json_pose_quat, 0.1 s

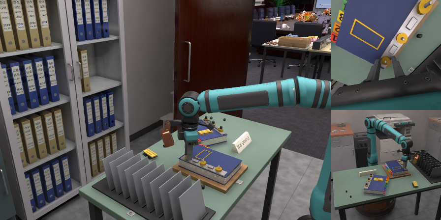R 494 300 79, 0 0 -100, -86 51 0, 32. Base. Camera -248 1011 695, 72 -58 -38, -62 -78 0
{"arm": {"position": [0.494, 0.300, 0.079], "rotation": [0.001, 0.496, -0.868, 0.001], "gripper": 0.032}, "base": [0.000, 0.000, 0.000]}

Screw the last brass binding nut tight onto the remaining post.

{"arm": {"position": [0.494, 0.300, 0.080], "rotation": [0.001, 0.749, -0.663, 0.001]}}
